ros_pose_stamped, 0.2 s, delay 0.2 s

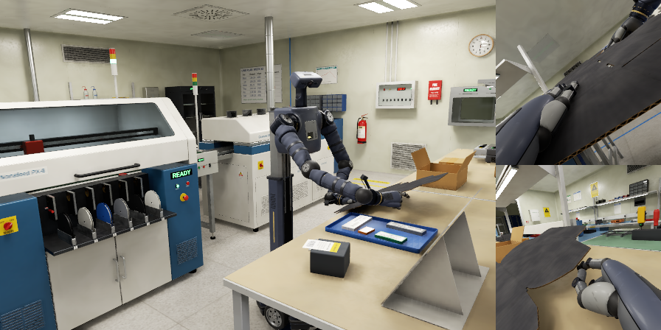R 673 -170 912, -9 79 -60, 87 36 34, 0, tips 33 78 94, 29 110 122, 5 40 64, -10 37 59, -22 37 55. L 450 7 786, 81 -1 -59, -59 -1 -81, 30, tips 55 -104 75, 27 -144 96, 4 -154 101, -18 -145 97, -40 -123 85. Base. Camera 1244 -1836 1428, -65 73 -19, 75 66 -3
right_pose: {position: {x: 0.6734, y: -0.1705, z: 0.9118}, orientation: {x: -0.435, y: -0.782, z: -0.362, w: 0.259}}
right_gripper: {position: 0.0000}
right_thumb: {thumb_x: 0.0332, thumb_y: 0.0785, thumb_z: 0.0942}
right_index: {index_x: 0.0289, index_y: 0.1095, index_z: 0.1216}
right_middle: {middle_x: 0.0053, middle_y: 0.0403, middle_z: 0.0644}
right_ring: {ring_x: -0.0100, ring_y: 0.0373, ring_z: 0.0586}
right_little: {little_x: -0.0219, little_y: 0.0372, little_z: 0.0549}
left_pose: {position: {x: 0.4503, y: 0.0070, z: 0.7863}, orientation: {x: -0.630, y: 0.630, z: -0.325, w: 0.316}}
left_gripper: {position: 0.0298}
left_thumb: {thumb_x: 0.0554, thumb_y: -0.1039, thumb_z: 0.0746}
left_index: {index_x: 0.0267, index_y: -0.1438, index_z: 0.0963}
left_middle: {middle_x: 0.0044, middle_y: -0.1536, middle_z: 0.1015}
left_ring: {ring_x: -0.0175, ring_y: -0.1450, ring_z: 0.0968}
left_little: {little_x: -0.0401, little_y: -0.1227, little_z: 0.0853}
base: {forward: 0.0000, left: 0.0000, turn_left: 0.000}

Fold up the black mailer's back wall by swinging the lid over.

right_pose: {position: {x: 0.6779, y: -0.1433, z: 0.9092}, orientation: {x: -0.422, y: -0.789, z: -0.379, w: 0.236}}
right_thumb: {thumb_x: 0.0333, thumb_y: 0.0784, thumb_z: 0.0949}
right_index: {index_x: 0.0289, index_y: 0.1103, index_z: 0.1211}
right_middle: {middle_x: 0.0052, middle_y: 0.0399, middle_z: 0.0643}
right_ring: {ring_x: -0.0100, ring_y: 0.0373, ring_z: 0.0584}
right_little: {little_x: -0.0216, little_y: 0.0373, little_z: 0.0549}
left_pose: {position: {x: 0.4448, y: 0.0093, z: 0.7806}, orientation: {x: -0.654, y: 0.652, z: -0.270, w: 0.270}}
left_gripper: {position: 0.0287}
left_thumb: {thumb_x: 0.0559, thumb_y: -0.1030, thumb_z: 0.0756}
left_index: {index_x: 0.0267, index_y: -0.1429, index_z: 0.0978}
left_middle: {middle_x: 0.0048, middle_y: -0.1508, middle_z: 0.1045}
left_ring: {ring_x: -0.0168, ring_y: -0.1429, ring_z: 0.0998}
left_little: {little_x: -0.0401, little_y: -0.1233, little_z: 0.0857}
base: {forward: -0.0001, left: 0.0000, turn_left: 0.000}
